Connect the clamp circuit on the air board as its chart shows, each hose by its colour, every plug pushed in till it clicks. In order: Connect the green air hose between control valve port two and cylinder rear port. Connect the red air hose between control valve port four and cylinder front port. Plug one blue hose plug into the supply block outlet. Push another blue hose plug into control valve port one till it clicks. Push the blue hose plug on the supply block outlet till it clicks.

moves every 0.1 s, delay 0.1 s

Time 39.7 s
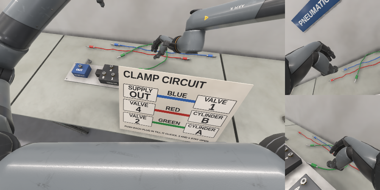C562 R518605367464593508486486598028t517525624i526569625m506569625r487540567e590508297 L463555380507598519496519402029t516476624i526431625m506431625r487460567e400558293 E500562

R495520501501488477500e459490515 L499542505494501504500
R495518501499489481500e472501512 L499541505494502504500
R495517501499490484500e481508511 L499540505495501504500
R497523501499494490500e494519511 L500538504495501504500
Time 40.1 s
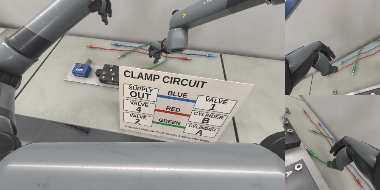C562 R516614367496600505466494594028t517525624i526569625m506569625r487540567e576507303 L462574382501600510493510401029t516476624i526431625m506431625r487460567e401563292 E500562

R498529500e502526511 L500534504496501503500
R500529500 L500527503497501502500
R500525500 L500519502497501502500
R499515499 L499510501
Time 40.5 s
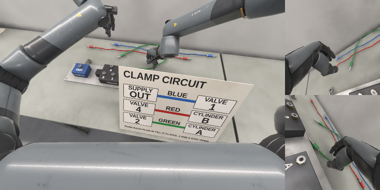C562 R516625367502600504463497593028t517525624i526569625m506569625r487540567e576516306 L462587384497600504491504400029t516476624i526431625m506431625r487460567e402565292 E500562

hold
hold
hold
hold
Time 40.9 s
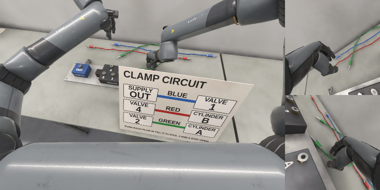C562 R516629367502600504463497593028t517525624i526569625m506569625r487540567e576519308 L462589384496600503491502400029t516476624i526431625m506431625r487460567e403566292 E500562

hold
R499504503
R498507505t500504500i500496500m500497500
R499506503t500506500i499494500m500495500
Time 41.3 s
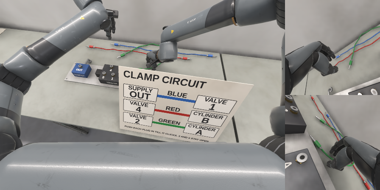C562 R515630368502600504463497593028t517525624i526569625m506569625r487540567e575519308 L462589384496600503491502400029t516476624i526431625m506431625r487460567e403566292 E500562

R500504501i499494500m500495500
R500502500t500505500i499494500m500495500
Rt500505500i499494500m500495500
Rt500505500i499493500m500495500
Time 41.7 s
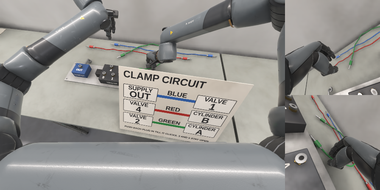C562 R515631369502600504463497593013t517531624i525561625m506562625r487540567e574521309 L462589384496600503491502400029t516476624i526431625m506431625r487460567e403566292 E500562

Rt500506500i499493500m500494500
Rt500506500i499493500m500494500
Rt500507499i499493499m500494499
Rt500506499i499493498m500494499
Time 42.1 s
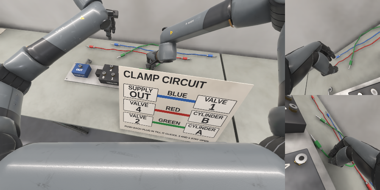C562 R515631369502600504463497593001t517537624i524554626m506555625r487540567e575521309 L462589384496600503491502400029t516476624i526431625m506431625r487460567e403566292 E500562

R501501500t500506500m500495500
R500497503500501500500i500498499m500495500
R499493508500503500500t500504499m500499499
R496491518500508500500t502515494i499492497m500494496r500500498
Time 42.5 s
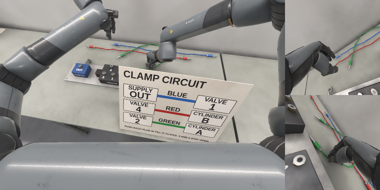C562 R515630370502600504465497594000t516540625i524551625m506550625r487540567e574520309 L462589384496600503491502400029t516476624i526431625m506431625r487460567e403566292 E500562

R493492525500513500500t503524489i499486495m500489494r500500497
R490498524500514499500t505531485i499482492m500486492r500500497
R490503520501514499500r500500497
R492506513501510500500t502507498i500498499m500500499r500500497
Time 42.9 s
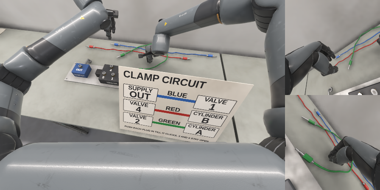C562 R512628379503600503482497598000t515543623i524549625m506548623r487540564e569523310 L462589384496600503491502400029t516476624i526431625m506431625r487460567e403566292 E500562

R495507506501505500500t502506498i500501500
R498504502t502501499i500503500m500504500r500501500
R500501500500501500500t501491500i501509500m500511501r500500503
R500500500t501485500i501510499m500517501r500500505
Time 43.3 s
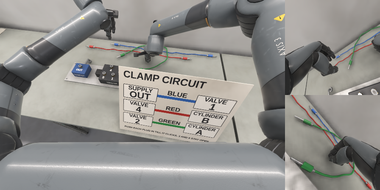C562 R510630382503600503490497599000t517541623i524555625m506554624r487541563e563526312 L462589384496600503491502400029t516476624i526431625m506431625r487460567e403566292 E500562

Rt500485501i501513501
Rt500490500i501509500
hold
hold
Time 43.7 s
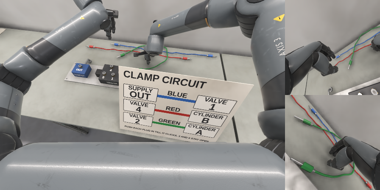C562 R510630382503600503490497599025t517526623i525567625m506568625r487540567e563527312 L462589384496600503491502400029t516476624i526431625m506431625r487460567e403566292 E500562

hold
hold
R500498500t500498500i500502500m500502500
R501490500
R501481500
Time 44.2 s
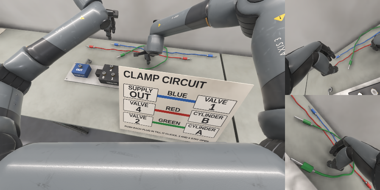C562 R510629382503600503490497599028t517525623i526569625m506569625r487540567e564525311 L462589384496600503491502400029t516476624i526431625m506431625r487460567e403566292 E500562

R504477499
R507477498
R505486498
hold
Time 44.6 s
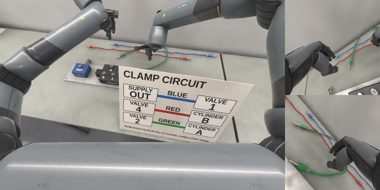C562 R512620381503600504490497599029t517524623i526570625m506570625r487540567e568520310 L462589384496600503491502400029t516476624i526431625m506431625r487460567e403566292 E500562

hold
R500500501
hold
R500500498t500502500i500497500m500497500
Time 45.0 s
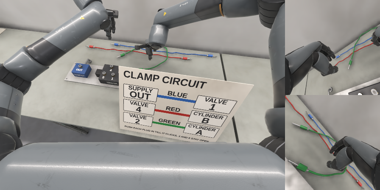C562 R512620381503600503490497599029t517524623i526570625m506570625r487540567e568520309 L462589384496600503491502400029t516476624i526431625m506431625r487460567e403566292 E500562

R498502488500497500500t500503500i500498500m500498500
R496504478500494500500t501510499i500495499m500495499r500500498
R495507473500493500500t500500501i500499500m500499500r500499500e501491497
R495510472500493500500t500505499i500496499m500496499r500500499e499493498
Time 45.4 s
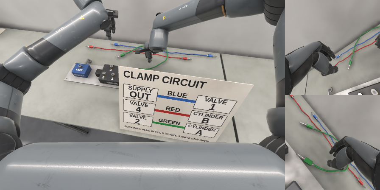C562 R511621375503600504484497599020t517530623i525566624m506566624r487540566e569518309 L462589384496600503491502400029t516476624i526431625m506431625r487460567e403566292 E500562

R496514478500495500500t499498500i500500501m500500501r500500501
R498516487500497500500
R499516494i500501500m500501500
R499513498
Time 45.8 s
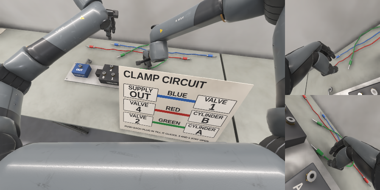C562 R509628367502600504477496597021t517528623i525565625m506565625r487540566e568519309 L462589384496600503491502400029t516476624i526431625m506431625r487460567e403566292 E500562

R500510499
R500506500
hold
hold
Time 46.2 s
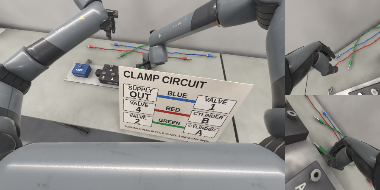C562 R509631367503600504477497597020t516528623i525565624m506565624r487540566e567521310 L462589384496600503491502400029t516476624i526431625m506431625r487460567e403566292 E500562

Rt501499501
hold
Rt501501500i500498500m500498500
Rt500504500i500496500m500496500
Rt500501500i500501500m500501500
Rt501508498i500498499m500498499r500500499
Rt502515496i500494498m500494498r500500497
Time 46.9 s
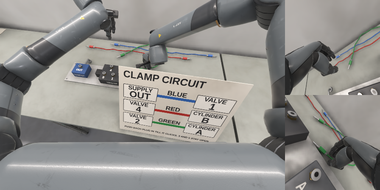C562 R509631367503600504477497597017t516530624i525564624m506564624r487540566e567521310 L462589384496600503491502400029t516476624i526431625m506431625r487460567e403566292 E500562

Rt502519494i499491498m500491497
R500500500r500500497
Rt501506498m500497499r500500497
Rt500499500i500499500m500500501r500500497
